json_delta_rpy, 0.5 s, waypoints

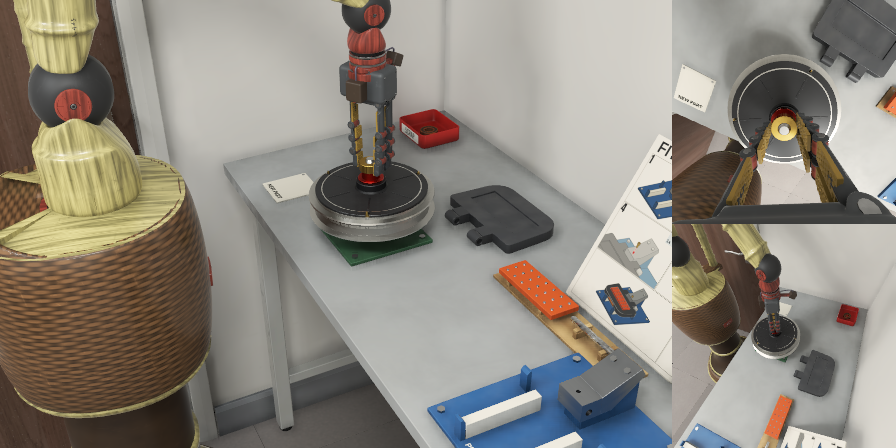R 518 44 163, -1 0 -100, 67 -75 0, 40. Base. Camera 192 -1284 874, 16 83 -53, 97 -22 -5

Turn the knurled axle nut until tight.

{"arm": {"position": {"x": 1.8, "y": 0.4, "z": -0.9}, "rotation": {"roll": 0.1, "pitch": -0.1, "yaw": 0.0}, "grip": 0.42}, "base": {"forward": 0.1, "left": 0.2, "turn_left": 0.0}}
